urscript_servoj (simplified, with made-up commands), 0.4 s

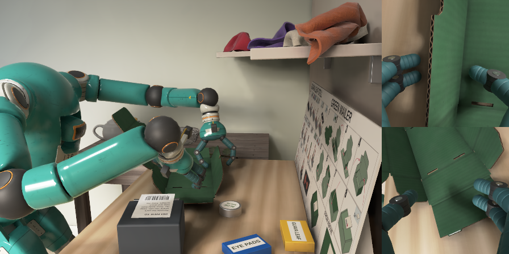R joints 51 62 -4 91 -72 87 -128, 524 -253 893, 7 76 -64, 91 -32 -28, 70, tips 0 -44 144, 12 43 145, -12 43 145. L joints 97 39 -60 71 -95 74 -129, 626 16 827, 11 -36 -93, -99 -4 -10, 58, tips 0 37 136, 12 -37 139, -12 -37 138. Torso joints 394. Base. Camera 595 -1070 1192, -5 98 -21, 100 4 -4
right: servoj([0.8909, 1.0763, -0.0694, 1.5863, -1.2609, 1.5224, -2.2403])
right: rq_move(113)
right: set_thumb([0.000, -0.044, 0.144])
right: set_index([0.012, 0.043, 0.145])
right: set_middle([-0.012, 0.043, 0.145])
left: servoj([1.6869, 0.6779, -1.0430, 1.2468, -1.6624, 1.2851, -2.2473])
left: rq_move(139)
left: set_thumb([0.000, 0.037, 0.136])
left: set_index([0.012, -0.037, 0.139])
left: set_middle([-0.012, -0.037, 0.138])
set_torso([0.394])
set_base([0.000, 0.000, 0.0000])

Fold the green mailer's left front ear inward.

right: servoj([1.1957, 1.0260, -0.2814, 1.3326, -1.3092, 1.5765, -1.7501])
right: rq_move(112)
right: set_index([0.012, 0.044, 0.145])
left: servoj([1.6754, 0.6777, -1.0512, 1.2547, -1.6789, 1.2690, -2.2426])
left: rq_move(127)
left: set_thumb([0.000, 0.043, 0.138])
left: set_middle([-0.012, -0.037, 0.139])
